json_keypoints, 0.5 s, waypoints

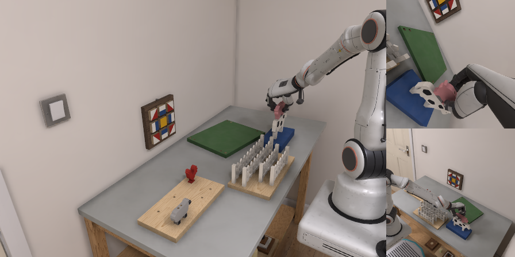R 494 -400 936, 11 -52 -85, 99 10 7, 16, tips 20 48 176, 33 85 178, 9 86 177, -14 61 79, -31 60 72. Base. Camera -3 897 1453, 57 -71 -41, -79 -61 -4
{"arm": {"points": [481.4, -337.4, 1037.9, 476.7, -402.0, 935.2, 512.3, -398.5, 937.7], "thumb": [19.7, 48.5, 175.6], "index": [32.8, 85.2, 177.7], "middle": [8.8, 86.2, 177.0], "ring": [-14.4, 61.1, 79.3], "little": [-31.2, 59.5, 72.0]}, "base": [0.0, 0.0, 0.000]}

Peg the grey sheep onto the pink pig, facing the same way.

{"arm": {"points": [481.3, -337.7, 1044.3, 464.5, -403.4, 940.8, 524.2, -397.5, 944.8], "thumb": [20.7, 35.4, 176.1], "index": [32.7, 97.3, 177.6], "middle": [8.8, 97.6, 177.5], "ring": [-14.3, 57.9, 87.4], "little": [-30.5, 56.5, 78.5]}, "base": [0.0, -0.1, 0.000]}
